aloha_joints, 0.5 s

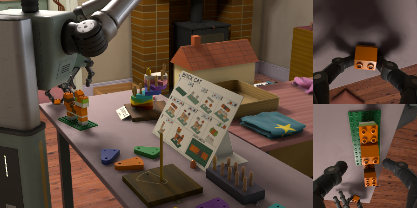R joints 121 17 -110 137 -58 13 55, 320 -35 189, -1 6 -100, -90 44 4, 53, tips 0 -36 145, 23 97 134, 0 34 146, -23 94 136. L joints 93 42 -116 97 -61 1 74, 530 234 21, 2 -7 -100, -33 94 -8, 25, tips 0 23 144, 23 -95 136, 0 -20 146, -23 -95 136. Torso joints 716. Base. Camera -1373 -1054 757, 88 34 -32, 36 -93 -1
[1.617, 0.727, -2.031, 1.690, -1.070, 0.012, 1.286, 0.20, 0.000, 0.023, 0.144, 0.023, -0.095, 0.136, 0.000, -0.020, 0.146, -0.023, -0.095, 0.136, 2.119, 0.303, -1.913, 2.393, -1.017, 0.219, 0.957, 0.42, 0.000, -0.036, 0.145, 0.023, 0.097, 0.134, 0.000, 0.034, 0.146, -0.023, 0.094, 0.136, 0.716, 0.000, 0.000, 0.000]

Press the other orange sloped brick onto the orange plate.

[1.696, 0.722, -2.023, 1.748, -1.125, 0.068, 1.149, 0.08, 0.000, -0.002, 0.134, 0.023, -0.082, 0.143, 0.000, 0.016, 0.127, -0.023, -0.085, 0.142, 2.226, 0.558, -2.012, 2.359, -1.086, 0.343, 0.653, 0.43, 0.000, -0.037, 0.145, 0.023, 0.102, 0.130, 0.000, 0.036, 0.146, -0.023, 0.102, 0.130, 0.716, 0.000, 0.000, 0.000]
